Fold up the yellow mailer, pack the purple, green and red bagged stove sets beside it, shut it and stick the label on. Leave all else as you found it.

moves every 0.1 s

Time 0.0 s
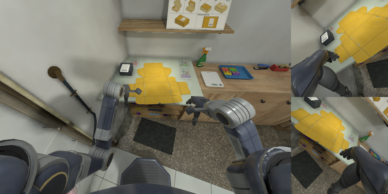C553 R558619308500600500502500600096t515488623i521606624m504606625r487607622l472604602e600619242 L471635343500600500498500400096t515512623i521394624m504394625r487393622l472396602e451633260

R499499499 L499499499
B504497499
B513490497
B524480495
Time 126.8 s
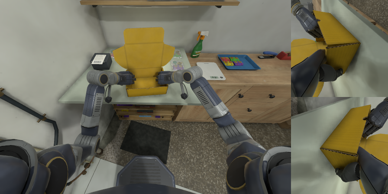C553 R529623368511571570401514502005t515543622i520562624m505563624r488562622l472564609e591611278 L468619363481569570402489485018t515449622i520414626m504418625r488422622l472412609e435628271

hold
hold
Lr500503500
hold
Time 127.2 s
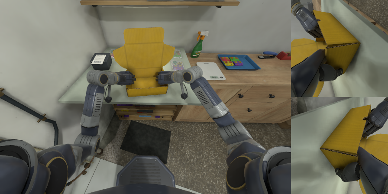C553 R530623368511571570401514502005t515543622i520562624m505563624r488562622l472564609e591611278 L468619363481569570402489484017t516449622i520415626m504419625r488419622l472412609e435628271

hold
Lr500498500
Rt504527485r501496499
hold
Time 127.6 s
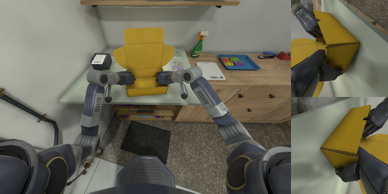C553 R530623368511571570401514502005t515543622i520562624m505563624r488562622l472564609e591611278 L468619363481569570402488484016t516449622i520415626m504419625r488420622l472412609e435628271

Lr500502500
Lr500503500
L501500499
L500499499r500498500
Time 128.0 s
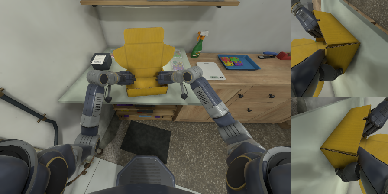C553 R530623368511571570401514502005t515543622i520562624m505563624r488562622l472564609e591611278 L468619363481569570402488484016t516448622i520416626m504419625r488422622l472412609e434628271

L498498499m500509498
L496497499t502479489
L495497499t501482492i500512499r500501500
L494496499t500491496i500508499m500507499r500502500l500499500
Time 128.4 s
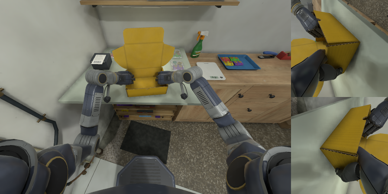C553 R529623368511570570401514501005t515543622i520562624m505563624r488562622l472564609e591611278 L466619363481570569402488485014t516446622i521416626m504419625r488420622l472412609e434627271

L494496499t500489494i500510499m500508498
L494497500t501485492i500512499m500509498r500499500
Lt501482490i500514499m500510498r500498500
Lt501483491r500499500
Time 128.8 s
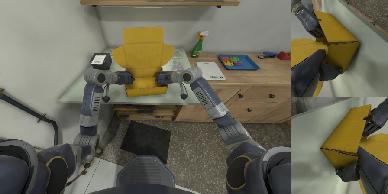C553 R529623368510570571401513501005t515543622i520563624m505563624r488563622l472564609e591611278 L466618363481570569402488485014t516446621i521416625m504419625r488420622l472412610e434627272

Lt501483491m500511498r500503500
Lr500505499
Lr500502500
Lt500483491i500514498r500499500
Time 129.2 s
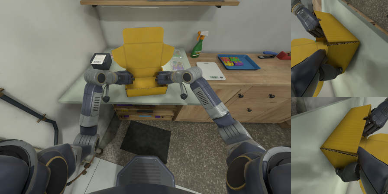C553 R529623368510570571401513501005t515543622i520563624m505563624r488563622l472564609e591611278 L466618363481570569402488485013t516446621i521416625m504419625r487422621l472412610e434627272

hold
hold
L495497500m500511497r500503500
L494495500
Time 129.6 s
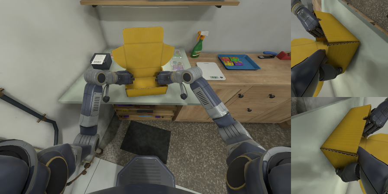C553 R529623368510570571401513501005t515544622i520563624m505563624r488563622l472564609e591611278 L466618363481570569402488485012t516445621i521417625m504420625r487421622l472412610e434627272

L493494500
L493495500i500514499r500499500
L492495500
L492495500t500483492r500501500
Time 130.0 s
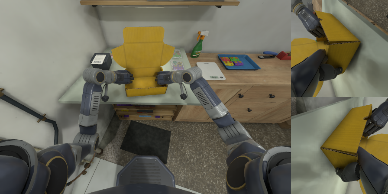C553 R528623368510570571401513501005t515544622i520564624m505564624r488563622l472564609e591611278 L465617362481570569402488485012t516445621i521417625m504419625r487421622l472412610e433627272

Lt500484492r500504499
L493497501t500483492i500516498m500514497r500505499
hold
hold
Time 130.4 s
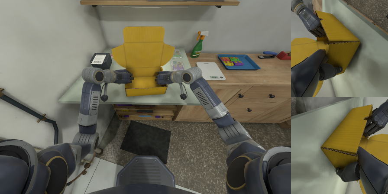C553 R528623368510570571401513501005t515544622i520564624m505564624r488563622l472564609e591612278 L465616363481570569402488485010t516443621i522418625m504420625r487422621l472412610e433626273

Lt499484491i499516497m500514497r501505500
hold
hold
Lm500513497r500505499
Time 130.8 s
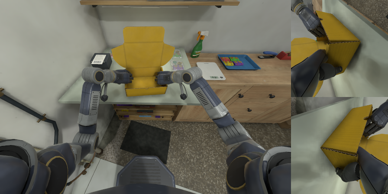C553 R528623368510570571401513501005t515544622i520564624m505564624r488563622l472564609e591612278 L464616363481570569402488485007t516443621i521420625m504422625r488423622l472412610e433626273

L494497500
L492497500
L491497499
L490497499i500514498r500505499
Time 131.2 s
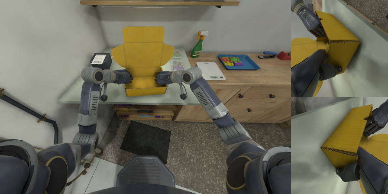C553 R528623368509569571401513501005t514544622i520564625m505564624r488563622l472564609e591612278 L464616362481570569402488485006t516443621i521421625m504422625r488423621l472412610e433626273

L490497500502499500500t499485492
Rt504524486i500484494
Lm500513496
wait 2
L494499501t500493496i499507499m500507498r500503500l500499500
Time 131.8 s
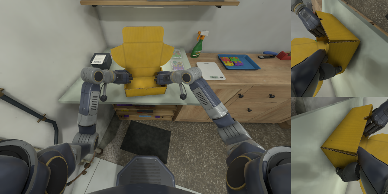C553 R527622368509569571401513501005t514545621i520564624m505564624r488564622l472564609e591612278 L464616362480570569402487485006t516442621i522421625m504422625r488423621l472412610e433626273

L496502501t500500499i500499500m500500501r500500501l500499500
L498503500501499499500t500501500m500499500r500499500l500501500
L501504500l500503501
L504505500l500504500
